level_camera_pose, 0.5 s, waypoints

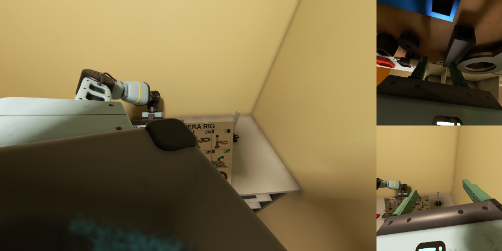R 296 26 32, -2 7 100, 98 -20 3, 110. L -207 543 515, 0 81 -59, 100 0 0, 53. Base. Head 57 43. Camera 1398, 0 69 73, 100 0 0
R574507258498507600598480503110 L448636379500581441600500500053 B500500500 E500500

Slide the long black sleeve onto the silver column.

L448637380503580440600496500053 E499500
